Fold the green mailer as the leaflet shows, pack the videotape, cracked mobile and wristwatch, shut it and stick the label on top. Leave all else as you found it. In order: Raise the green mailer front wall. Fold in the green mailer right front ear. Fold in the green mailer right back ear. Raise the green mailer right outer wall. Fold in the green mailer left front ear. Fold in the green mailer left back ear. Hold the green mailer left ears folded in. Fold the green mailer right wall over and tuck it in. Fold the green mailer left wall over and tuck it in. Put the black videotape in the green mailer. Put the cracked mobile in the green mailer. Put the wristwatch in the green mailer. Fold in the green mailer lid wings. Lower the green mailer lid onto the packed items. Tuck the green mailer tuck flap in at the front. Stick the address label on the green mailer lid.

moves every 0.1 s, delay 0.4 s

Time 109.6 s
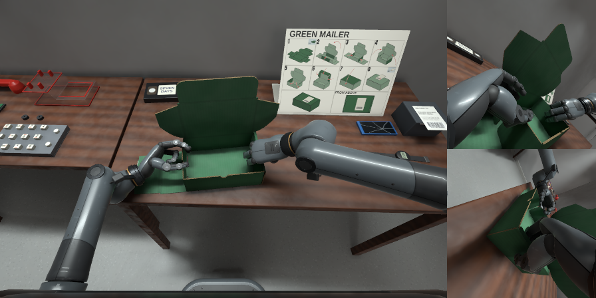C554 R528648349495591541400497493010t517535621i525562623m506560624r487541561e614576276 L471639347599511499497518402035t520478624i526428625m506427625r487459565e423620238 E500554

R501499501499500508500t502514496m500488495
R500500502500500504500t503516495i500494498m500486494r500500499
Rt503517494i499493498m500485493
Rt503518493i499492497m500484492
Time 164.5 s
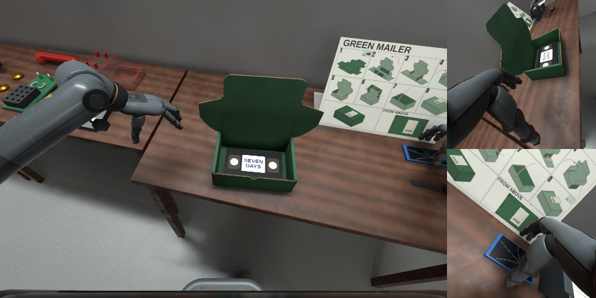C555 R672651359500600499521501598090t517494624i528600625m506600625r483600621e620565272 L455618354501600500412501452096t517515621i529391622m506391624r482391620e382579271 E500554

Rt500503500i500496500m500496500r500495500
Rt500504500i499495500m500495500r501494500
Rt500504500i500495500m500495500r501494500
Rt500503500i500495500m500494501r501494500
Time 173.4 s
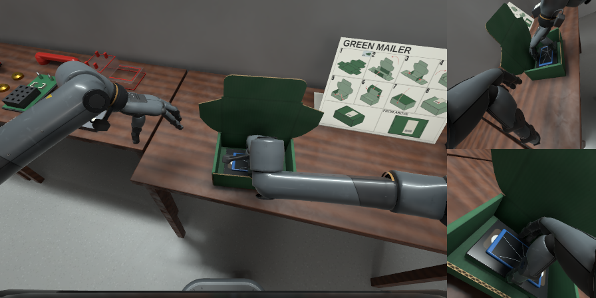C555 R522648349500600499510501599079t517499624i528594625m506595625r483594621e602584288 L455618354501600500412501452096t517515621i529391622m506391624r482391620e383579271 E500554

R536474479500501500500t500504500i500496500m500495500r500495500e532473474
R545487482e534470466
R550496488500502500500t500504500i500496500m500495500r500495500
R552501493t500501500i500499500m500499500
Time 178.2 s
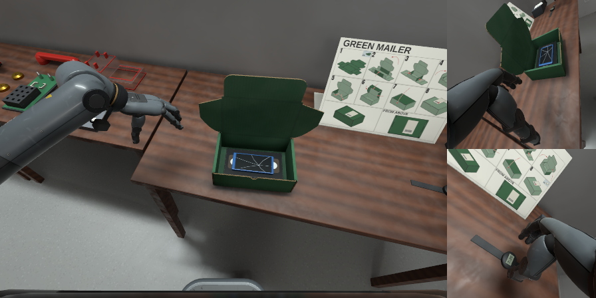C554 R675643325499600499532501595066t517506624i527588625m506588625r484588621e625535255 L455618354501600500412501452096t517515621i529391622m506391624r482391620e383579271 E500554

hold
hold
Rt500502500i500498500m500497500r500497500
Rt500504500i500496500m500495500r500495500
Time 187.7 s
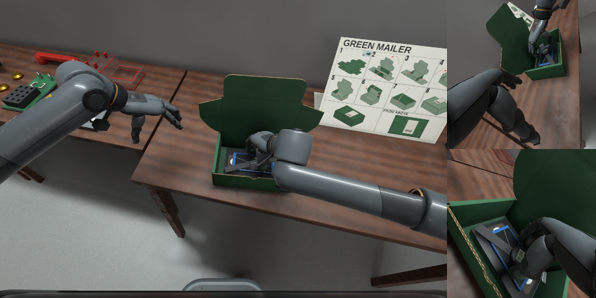C555 R526645348500600499470501595060t517508624i527585624m506585625r484585621e608588275 L455618354501600500412501452096t517515621i529392623m506391624r482392620e383579271 E500554

R532471480500505505500t500512500i499487500m500488500r501488500 L507498501497484493500t500489500i499512500m500512500r501512500
R537479486500509508500t500511500i499488500m500488500r501488500e528464465 L507497500496484492500t500490500i499512500m500512500r501512500
R537486496500512512500t500510500i499488500m500488500r501488500 L506497500496485492500t500490500i499512500m500512500r501512500
R537490501500514513500t500510500i499490500r500494500 L506498502497485493500t500490500i499512500m500512500r501512500
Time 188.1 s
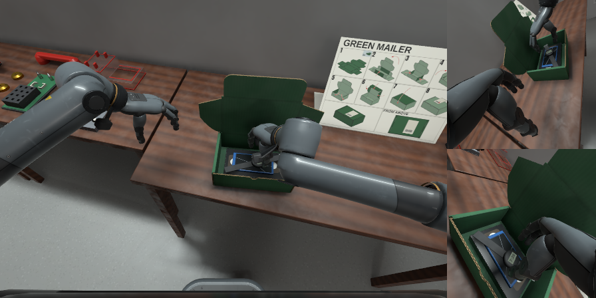C555 R526636347500600500470500595060t517508624i527585624m506585625r484585621e612583275 L455618354504600498415502447082t517504624i528406625m506405624r483406621e383580270 E500554

R536491502499514513500t500508500i500495500m500495500r501494500 L506500502496485493500t500491500i499512500m500512500r501512500
R535491502500513513500t500504500i500497500m500496500 L506499501496485492500t500490500i499506500m500511500
R536491502500513512500t500500499m500499500 L506498500497485492500t500489500i499506500m500505500r501506500
R536491501500514512500t500505498i500496499m500497499e503458479 L506497500497485493500t500488500m500504500r500504500
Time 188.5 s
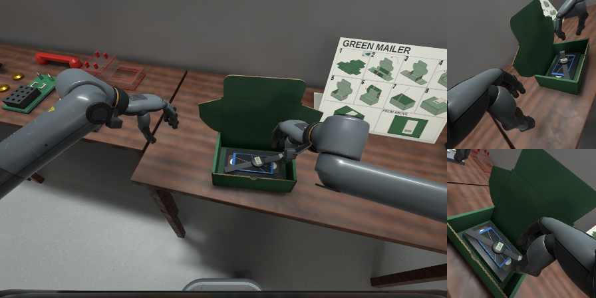C554 R541624341487599501482497598031t517522624i526569625m506570625r485570621e623569261 L459616355518598494433508426051t517490624i526424625m506422625r485422621e383583267 E500554

R535491501501514512500t500502500i500499500m500499500 L505498501496485493500t500491498i499507498m500504499
R531492501501512511500t500504500i500498500m500499500 L505499501497486493500t500498500i500501500m500501500
R526493501500510510500t501508498i500496499m500498499 L505499500497488494500t500499500
R526494500500510510500t500499500i500501500m500501500 L505499500497488495500
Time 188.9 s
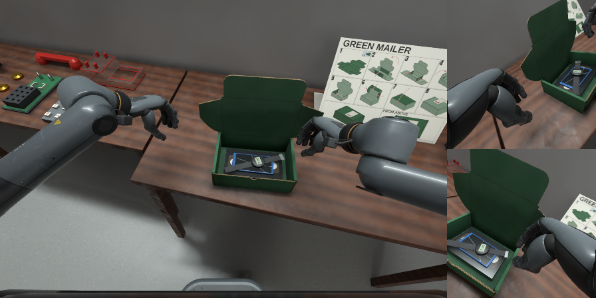C555 R556620342469595505503496600018t517529624i525563625m506564625r486564621e627554248 L462616355530595494453510412026t517478624i525435625m506435625r486434621e385587264 E500554

R529494500500511510500m500501500 L506499500497486494500i500499500
R526494500500510508500 L507498500497485493500
R514496500500506504500 L507498500496485493500
R504499500 L506499500496485493500
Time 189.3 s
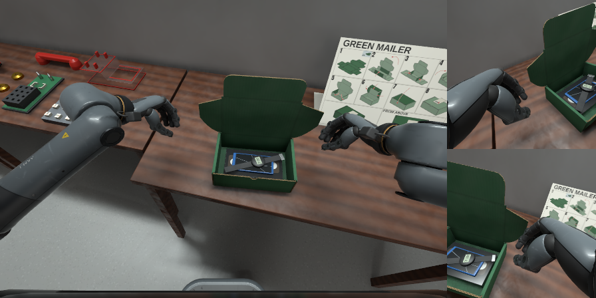C555 R569616343455589512522497598010t517534623i525560624m506562624r486564621e627540241 L465615355540591496473508404017t517471624i525438625m506437624r486437621e387592261 E500554

R500500501500500500500 L506499501497485492500
L505499501497487493500
L503499500498493497500
hold
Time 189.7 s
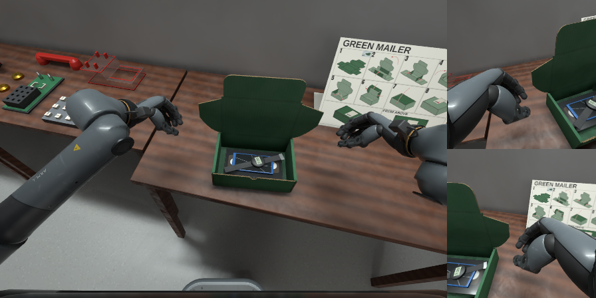C554 R578614343447583519535501594015t517531623i525562624m506563624r486564621e626542233 L467614356549587501495504400017t517470624i525437625m506437625r486437621e391599259 E500554

hold
hold
B497500498
B486500492
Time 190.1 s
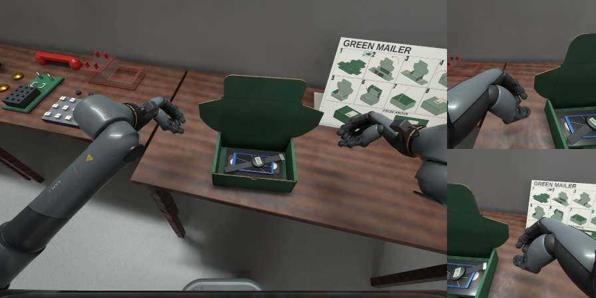C555 R578614343447583519535501594015t517531623i525562624m506563624r486564621e627542233 L470613356556582507513500401017t517470624i525437625m506437625r486437621e397604258 E500554

B471500482
B459501473
R501497492 L501496493 B456501471
B461501476
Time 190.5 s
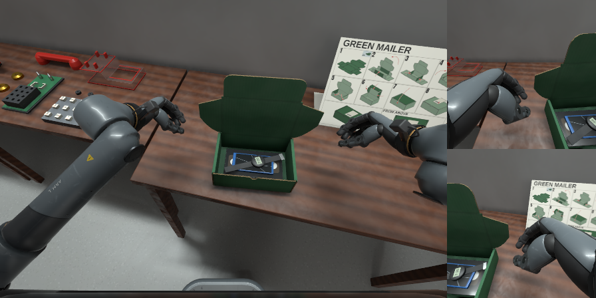C555 R578614343447583519535501594015t517531623i525562624m506563624r486564621e627542232 L470613356556583507513500401017t517470624i525437625m506437625r486437621e397604257 E500554

B475500486
R498502507
hold
L499503505
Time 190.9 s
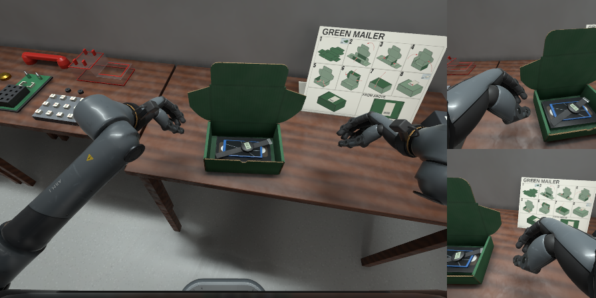C554 R578614343447583519535501594015t517531623i525562624m506563624r486564621e626542233 L470613356556583507513500401017t517470624i525437625m506437625r486437621e396604258 E500554

hold
hold
hold
hold
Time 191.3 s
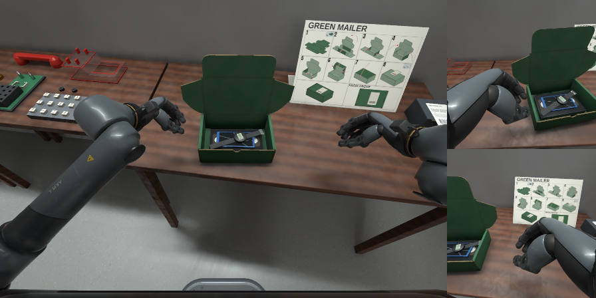C554 R578613343447583519535500594015t517531623i525562624m506563624r486564621e627543234 L470613356556583507513500401017t517470624i525437625m506437625r486437621e397604259 E500554

hold
hold
hold
R499499509502502503500 L495499508502496496500
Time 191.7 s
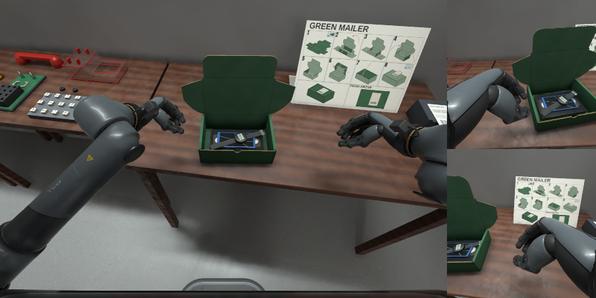C554 R578614343447583519535501594015t517531623i525562624m506563624r486564621e627542233 L470613356556583507513500401017t517470624i525437625m506437625r486437621e396604258 E500554

R497500521503504505500 L489500520503493493500
R496500531504505508500 L486501527503491491500
R496501536505506509500 L485501529504489490500
R494501540506507511500 L485501529505488489500
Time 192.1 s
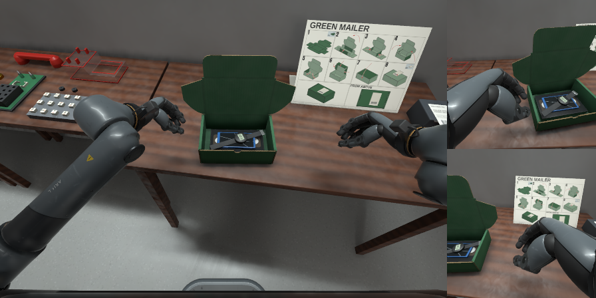C555 R578614343447583519535501594015t517531623i525562624m506563624r486564621e627542232 L470613356556583507513500401017t517470624i525437625m506437625r486437621e396604257 E500554

R493500542506507512500 L484500529505488488500
R492500544507508512500 L484501531505488488500
R492501546507509512500 L484501532505488488500
R492502546507509512500 L484501532505487489500
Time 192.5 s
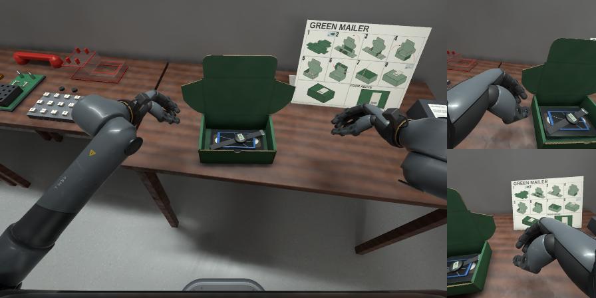C555 R577614355441576528542499591015t517531623i525562624m506563624r486564621e627553239 L465613367564574519526502403017t517470624i525437625m506437625r486437621e401607257 E500554

R493501544507509511500 L485501530505487489500
R491502537505512509500 L492501527504486491500
R488502529504515506500e459547518 L500502523503484494500
R486502520502516503500e456542513 L508503518502483496500e544511509
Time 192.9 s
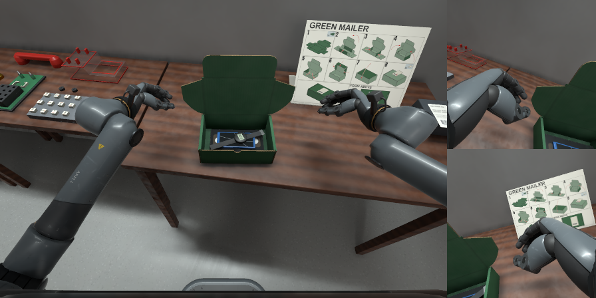C554 R573614375432561541552499586015t517531623i525562624m506563624r486564621e622577249 L458613381572560535543502410017t517470624i525437625m506437625r486437621e409612259 E500554

R485502514501517501500e455537511 L515503513501483499500e540507508
R484502506500513500500e464526507 L519501506500487500500e528503506
R484501500500507500500 L520500500500492500500e513501503
R488499493 L515499494e501500498
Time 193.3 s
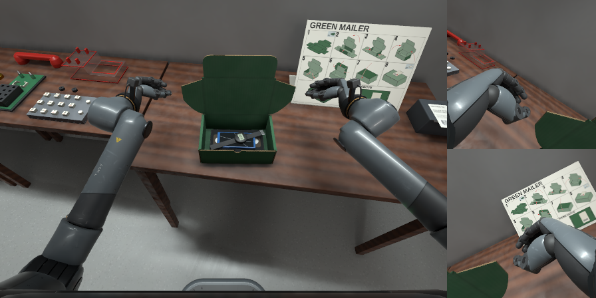C555 R568614392433548556565500576015t517531623i525562624m506563624r486564621e607597259 L454613394570548553561500421017t517470624i525437625m506437625r486437621e423617263 E500554

R493500488 L508500489e494501493
R495501486t500498501 L505500486e490501491
R495501486t500495501 L506500485e492502490
R492501484t500493502 L510500484t500506501e498503488
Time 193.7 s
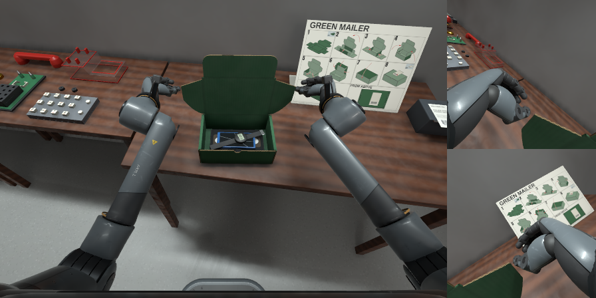C555 R561614396444548568577500564015t517531623i525562624m506563624r486564621e593609263 L461614397559547566575499434017t517470624i525437625m506437625r486437621e434619265 E500554

R489500482t500489502i500502500m500502500r500501500 L513499482t500509502i500499500m500499500r500499500e498503487
R484499482t500486503 L517499482t500514503i500498500m500498500r500498500e499502489
R482499484t500484503i500502500 L518499485t500515503m500499500
R483501489500499500500t500484502i500503500m500503500r500503500 L516500491500502500500t500516501i500496500m500496500r500496500
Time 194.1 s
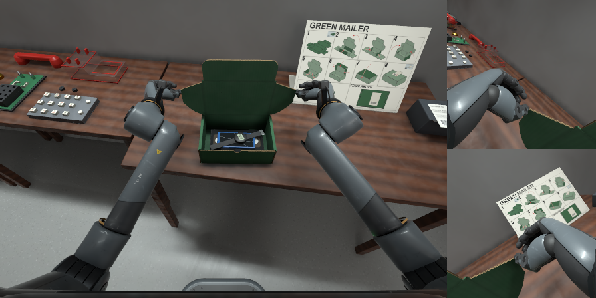C554 R559614391444547568577500563009t517537622i525562624m506563624r486564621e592610259 L463614392558547566575499434011t517464622i525437625m506437625r486437621e431619262 E500554

R485501493500497500500i500502500m500501500r500502500 L514500494500504500500t501510501i500499500m500499500r500499500
R489500496500494500500t501489500i500505500m500504500r500505500 L511500497500506501500t501512500i500495500m500495500r500495500
R493498499501492499500t501494500i500502500m500502500r500502500 L507498499501508501500t501507500i500498500m500498500r500498500
R495496501502491499500t501492499i500505500m500505500r500505500 L505496501502509501500t501509499i501494500m500494500r499494500
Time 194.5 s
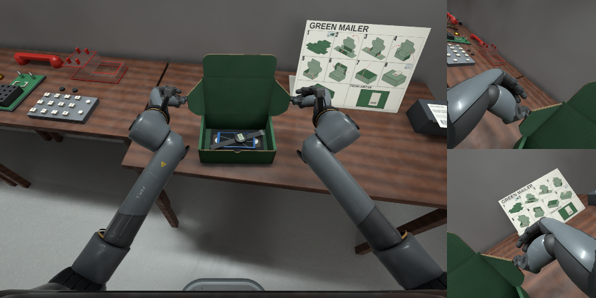C554 R555614385444547568577500563017t517531623i525564624m506565624r486564621e591612254 L468613386558547566575499434017t517469623i525436625m506436625r486436621e431620257 E500554

R496497501502491499500t501495499i500503500m500503500r500503500 L504496502502509501500t501505500i500497500m500498500r500497500
R496497501501491499500t501492499i501506500m500506500r499506500 L504497502501509501500t501508500i501494500m500495500r499494500
R497497502501491499500t501494500i500504500m500504500 L503497501501509501500t501506500i500497500r500497500
R497496502502491499500t501492500i500505500m500505500r500505500 L503496501502510501500t501507499i500495500m500494500r500495500
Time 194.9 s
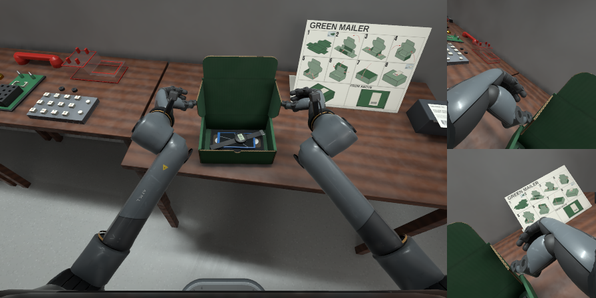C555 R549614381439547564572499569034t517518624i525568624m506568624r485569621e592612252 L473613383563547562570501428034t517481624i525432625m506431625r485431621e429620257 E500554

R496497502502490499500t501494500 L504496502502510501500t501505500i500497500m500497500r500497500
R494498503501487499500t501494500i500504500m500504500r500504500 L506497503501512500500t501506500i500496500m500496500r500496500
R492499504500485499500m500503500 L508499504500515500500t502505500i500497500m500497500r500497500
R491499505500483500500t501495500i500504500m500504500r500504500 L508500505500517500500t502505500i500496500m500496500r500496500e464473523
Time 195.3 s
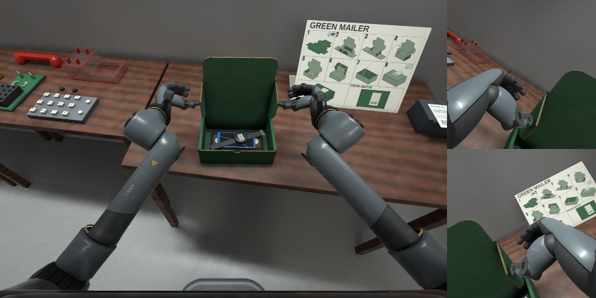C555 R547613382432547556562497578044t517514623i526574624m506574624r485574621e598607254 L475612384570547554559504419044t517486623i526426625m506426625r485426621e422618259 E500554

R491499506500482500500 L508499506500518500500
R490499506500482500500i500503500m500503500r500503500 L508499506500518500500t501504500i500497500m500497500r500497500
R490500506500483500500t501497501i500503500m500503500r500503500 L509499505500517500500i500497500m500497500r500497500
R490500505500483500500t501497501i500503500m500503500r500503500 L509500505499516500500i500497500m500497500r500497500
